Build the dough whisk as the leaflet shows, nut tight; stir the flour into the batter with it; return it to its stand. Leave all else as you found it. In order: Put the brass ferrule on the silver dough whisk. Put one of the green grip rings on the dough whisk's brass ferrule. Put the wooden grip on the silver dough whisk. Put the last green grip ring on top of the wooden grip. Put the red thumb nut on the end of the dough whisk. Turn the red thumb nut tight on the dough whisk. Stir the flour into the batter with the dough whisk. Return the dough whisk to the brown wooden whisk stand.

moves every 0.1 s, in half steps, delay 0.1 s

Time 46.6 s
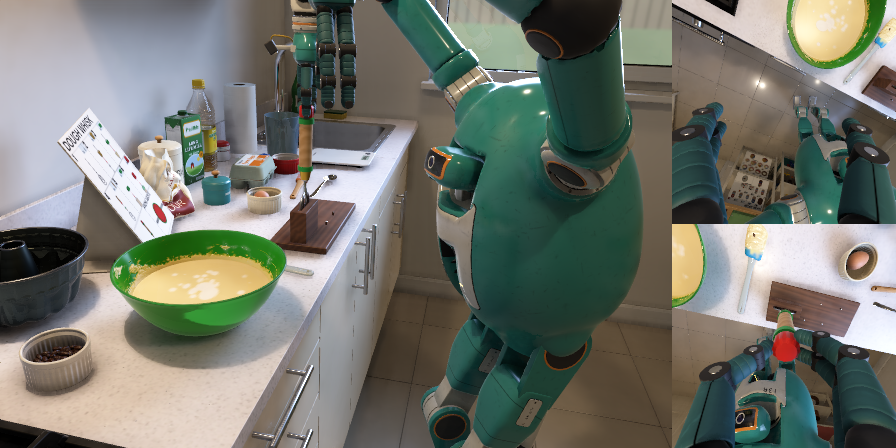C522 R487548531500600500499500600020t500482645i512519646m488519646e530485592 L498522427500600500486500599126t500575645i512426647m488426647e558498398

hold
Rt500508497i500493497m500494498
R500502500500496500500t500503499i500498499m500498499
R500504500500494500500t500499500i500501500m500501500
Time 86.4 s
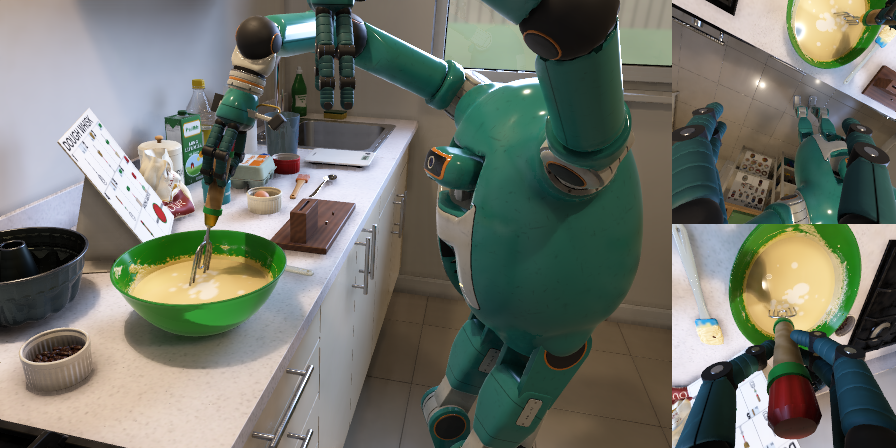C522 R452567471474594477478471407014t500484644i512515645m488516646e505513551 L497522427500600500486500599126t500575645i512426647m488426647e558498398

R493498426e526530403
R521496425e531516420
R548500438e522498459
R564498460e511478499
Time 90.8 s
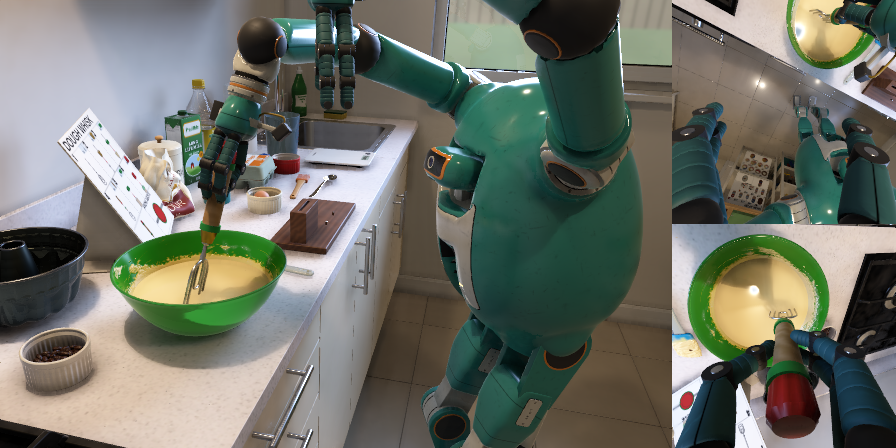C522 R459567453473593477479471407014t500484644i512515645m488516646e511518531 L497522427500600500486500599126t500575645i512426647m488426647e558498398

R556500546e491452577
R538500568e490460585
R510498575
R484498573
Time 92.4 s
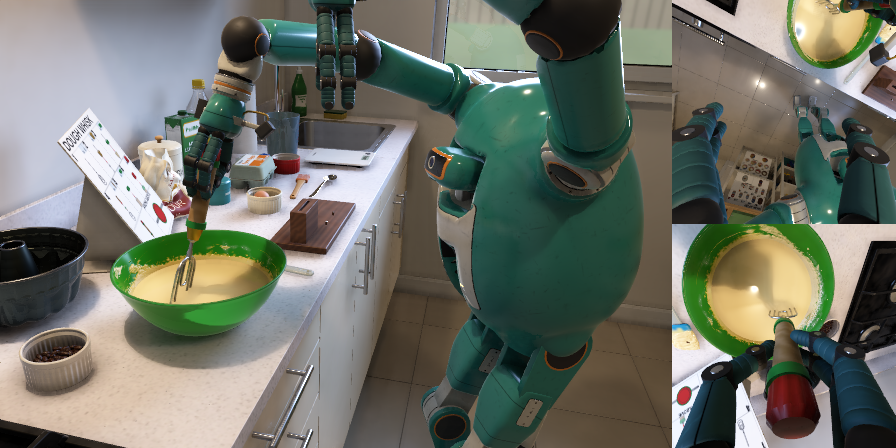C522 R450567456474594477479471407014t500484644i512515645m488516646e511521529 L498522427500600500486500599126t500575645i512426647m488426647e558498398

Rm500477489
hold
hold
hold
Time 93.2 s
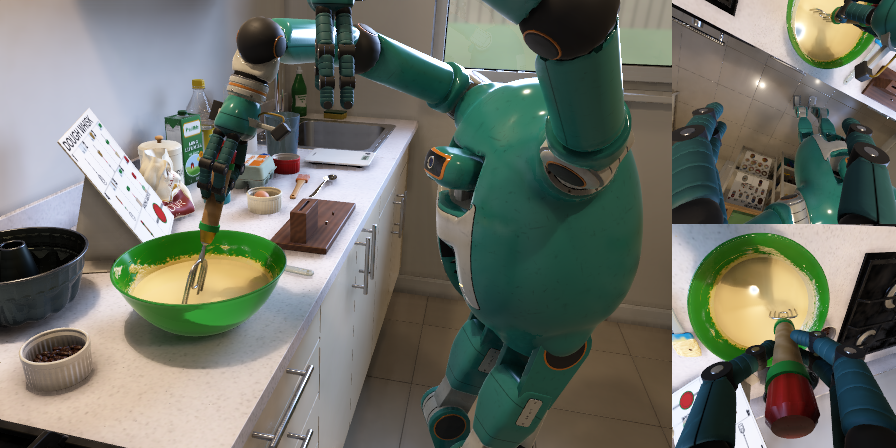C522 R458567453473593477479471407014t500484644i512515645m488516646e511518531 L497522427500600500486500599126t500575645i512426647m488426647e558498398

R558500547e491452577
R538500568e490460585
R509498575e490476581
R484498573e487492570
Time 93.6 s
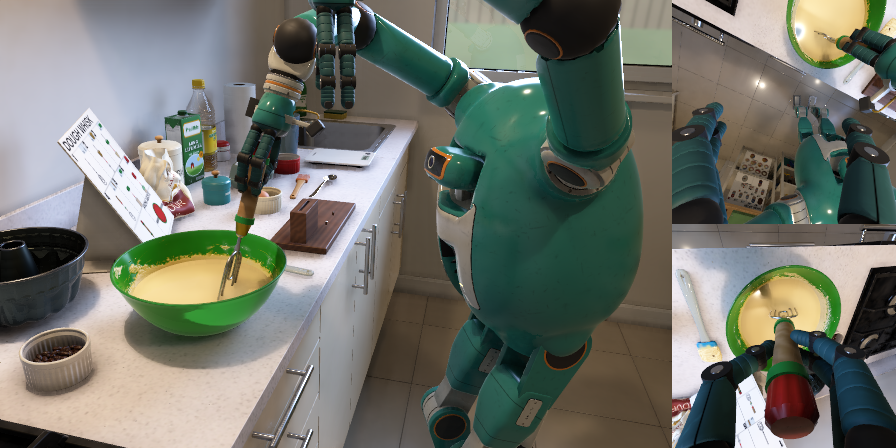C522 R469567464473593476479470407014t500484644i512515645m488516646e509508546 L497522427500600500486500599126t500575645i512426647m488426647e558498398

R455498559e486508548
R434500539e487520519
R425498510e489528482
R428496482e495534447
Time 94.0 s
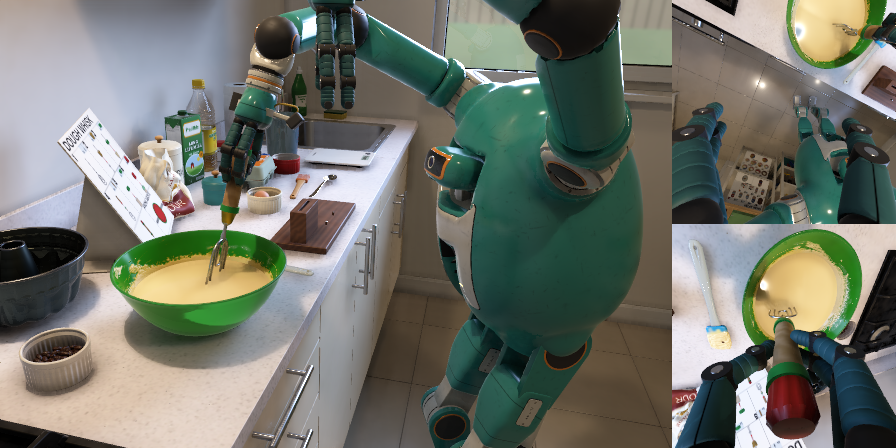C522 R458567475473593476479470407014t500484644i512515645m488516646e506509556 L497522427500600500486500599126t500575645i512426647m488426647e558498398

R444500454e502540418
R464498433e514538401
R494500424e524530403
R515498429e529522419
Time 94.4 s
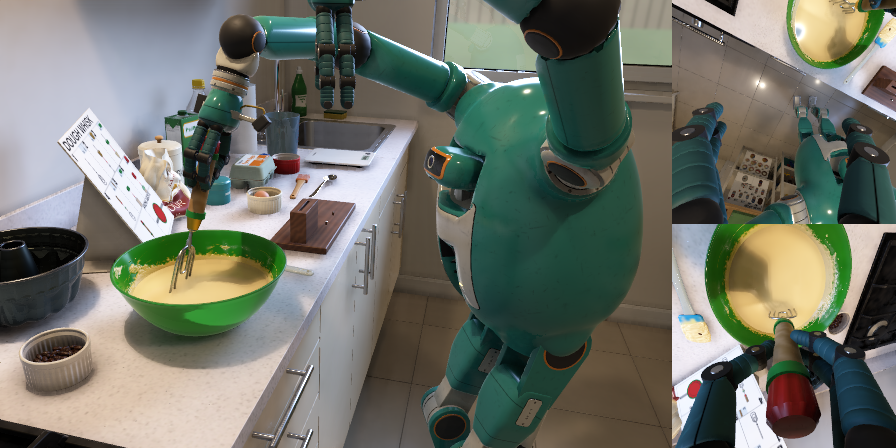C522 R448567464474594477478471407014t500484644i512515645m488516646e507518540 L497522427500600500486500599126t500575645i512426647m488426647e558498398

R515494455e522508453
Re507502485
hold
hold
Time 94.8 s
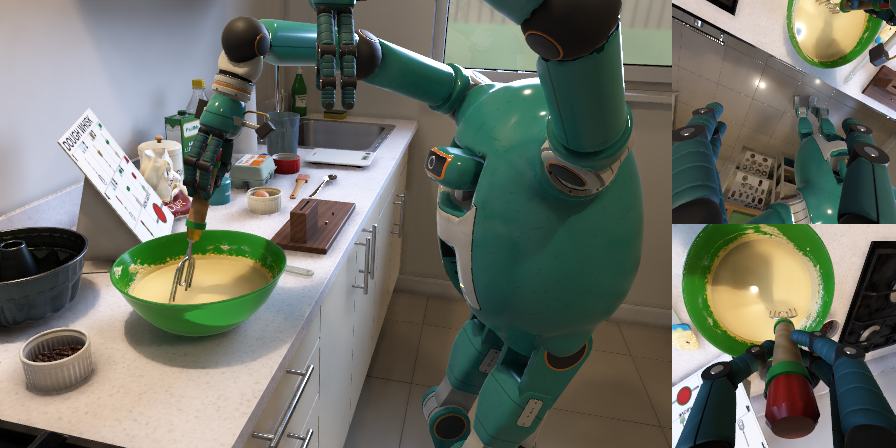C522 R450567456474594477479471407014t500484644i512515645m488516646e511521528 L498522427500600500486500599126t500575645i512426647m488426647e558498398

hold
R503498499
R503498499
R501498498
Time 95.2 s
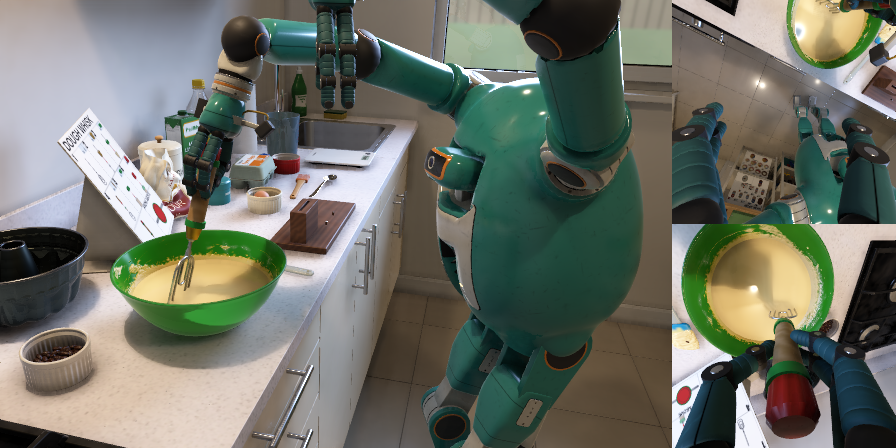C522 R450567456473593477479471407014t500484644i512515645m488516646e511521529 L498522427500600500486500599126t500575645i512426647m488426647e558498398

hold
hold
hold
R533498484
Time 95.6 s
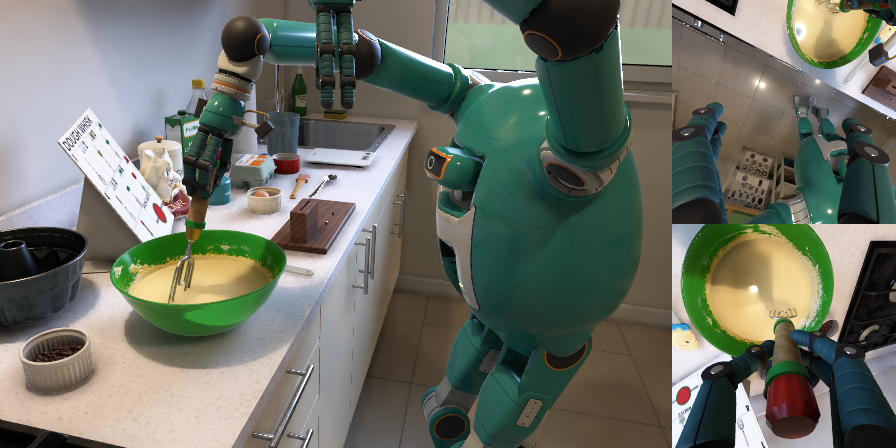C522 R450567456473593477479471407014t500484644i512515645m488516646e511521528 L497522427500600500486500599126t500575645i512426647m488426647e558498398

R565498471
R578496486
R573498516e497450560
R558498547
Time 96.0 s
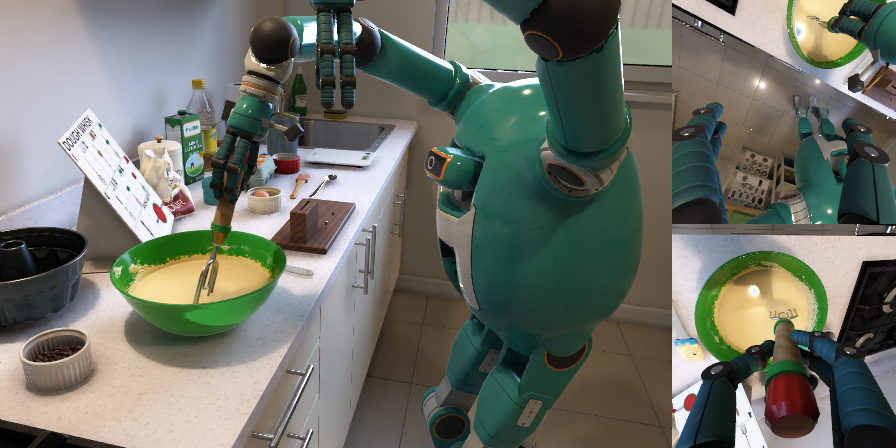C522 R463567453473593477479471407014t500484644i512515645m488516646e511516533 L498522426500600500486500599126t500575645i512426647m488426647e558498398

R538500568
R509502575
R481498574
R455498559e488504547
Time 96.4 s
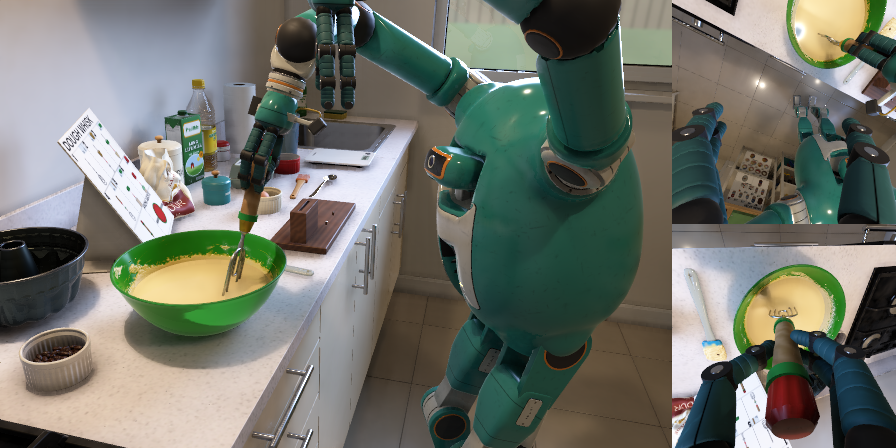C522 R469567467473593476479470407014t500484644i512515645m488516646e509507550 L497522427500600500486500599126t500575645i512426647m488426647e558498398

R436498540e490514518
R427498509e489526482
R426498481e492536449
R442500453e502540418
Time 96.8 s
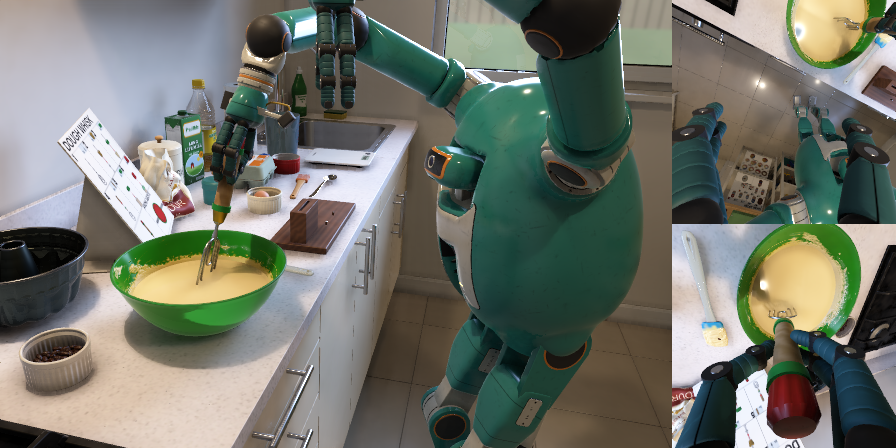C522 R455567473474594476479470407014t500484644i512515645m488516646e506510554 L497522427500600500486500599126t500575645i512426647m488426647e558498398

R463496435e516538402
R494496424e529530402
R515502429
R517498455
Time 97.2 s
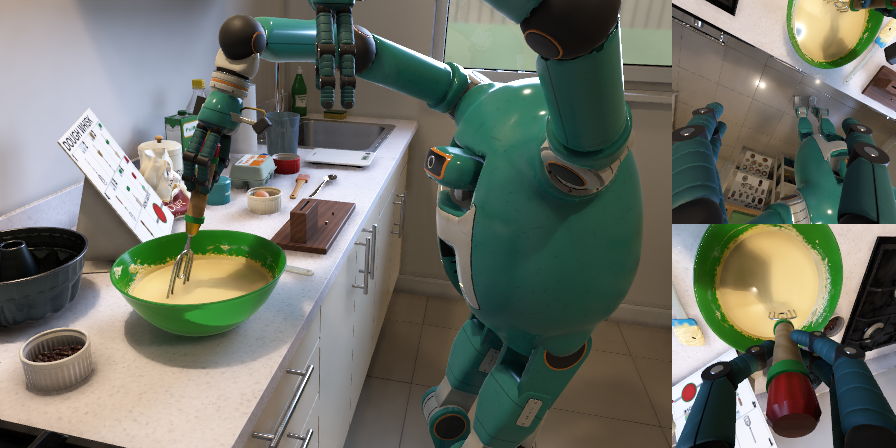C522 R449567459474594477479471407014t500484644i512515645m488516646e509519534 L497522427500600500486500599126t500575645i512426647m488426647e558498398

hold
hold
hold
hold
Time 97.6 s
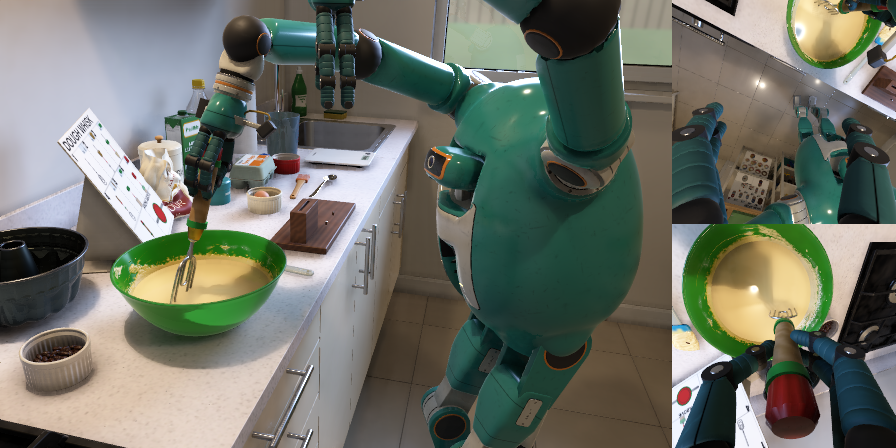C522 R451567456473594477479471407014t500484644i512515645m488516646e511520528 L497522427500600500486500599126t500575645i512426647m488426647e558498398

R501498498
R516498491
R545498479
R567498483
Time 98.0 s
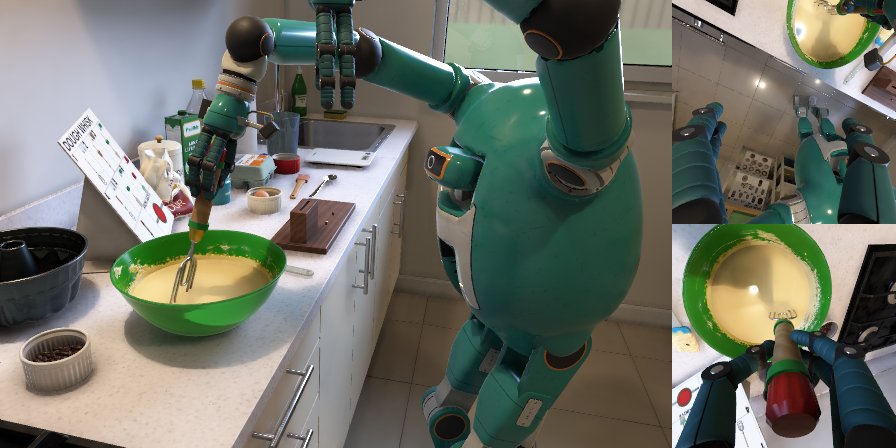C522 R453567454473594477479471407014t500484644i512515645m488516646e511520529 L497522427500600500486500599126t500575645i512426647m488426647e558498398

R577498505
R567498533e491450569
R550498557e492452580
R524500573e489466583
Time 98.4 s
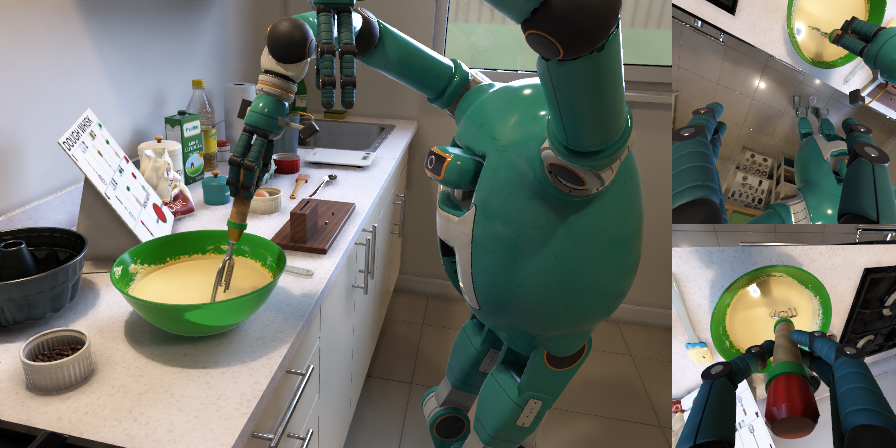C522 R468567457473593477479470407014t500484644i512515645m488516646e510511539 L498522426500600500486500599126t500575645i512426647m488426647e558498398

R495500577e488484578
R467498567e488500559
R443498550e488512534
R430502525e487524502
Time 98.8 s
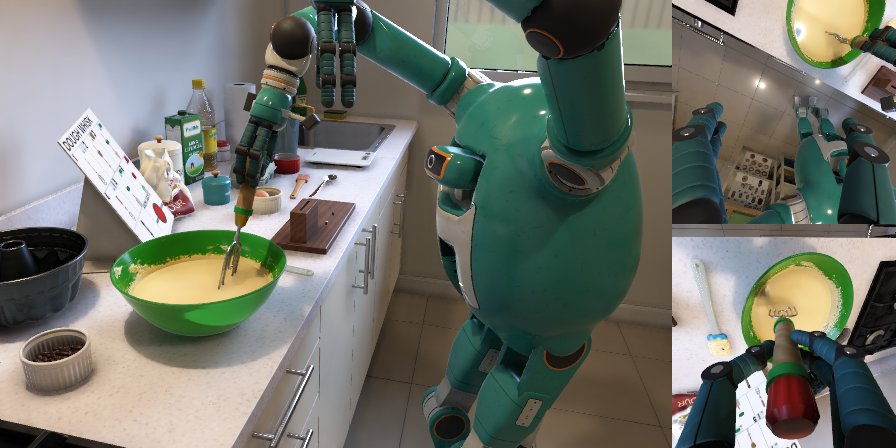C522 R465567472473593476479470407014t500484644i512515645m488516646e508507555 L498522427500600500486500599126t500575645i512426647m488426647e558497398

R423500495e488534466
R443484481t500523489e498524455
R479464487e508500471
R505442491e515478486
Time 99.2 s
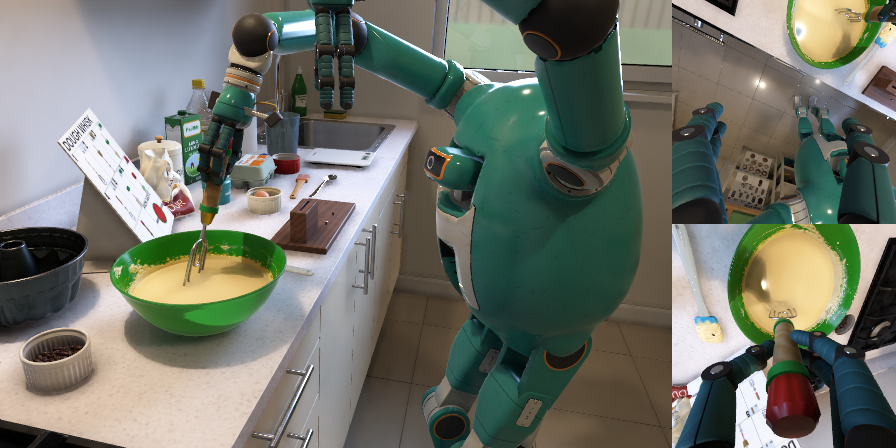C522 R452565472474594477479471407014t500484644i512515645m488516646e506513550 L497522426500600500486500599126t500575645i512426647m488426647e558498398

R515432492e518474485
R513426492e519474481
R511420491e522472478
R515430499e518474483
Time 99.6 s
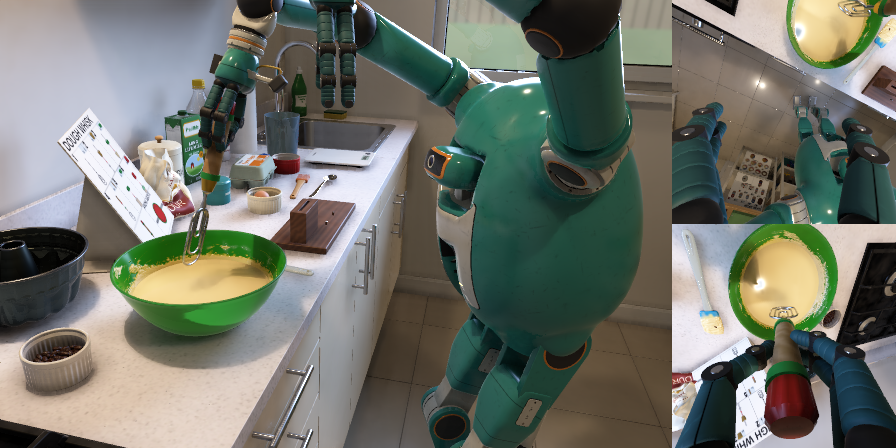C522 R454550470473593476479470407014t500484644i512515645m488516646e510508546 L498522427500600500486500599126t500575645i512426647m488426647e558497398

R521430511e516468501
R530440542503500497500e514464534
R539460579507500492500e506462570
R545478604510500489500e502466594
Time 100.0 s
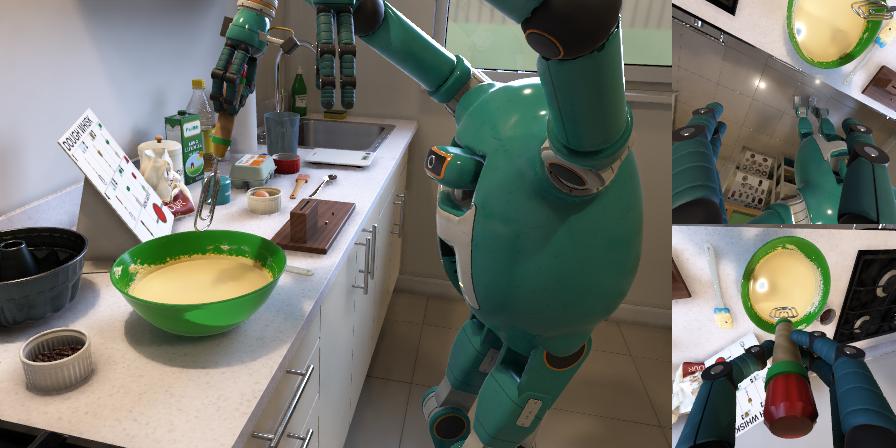C522 R460537476475594478479473406014t500484644i512515645m488516646e513501548 L498522426500600500486500599126t500575645i512426647m488426647e558498398

R548490615513500486500e504476601
R549498618513500486500e508484602
R546506619513500486500e514490602
R544514618511500485500e514496596
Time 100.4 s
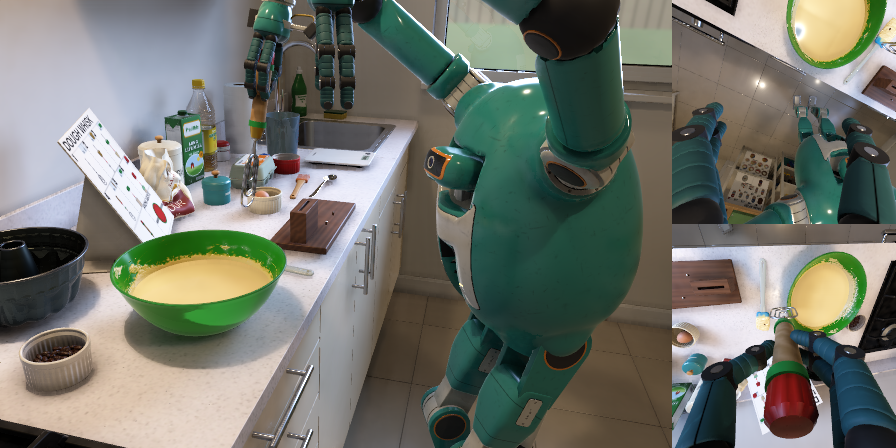C522 R470535501484598487477483404014t500484644i512515645m488516646e514496569 L497522427500600500486500599126t500575645i512426647m488426647e558498398

R539526615511502485500e512508590
R534528598511502487500e514512578
R531522578510500491500e516508560
R529518558509500492500e513506542
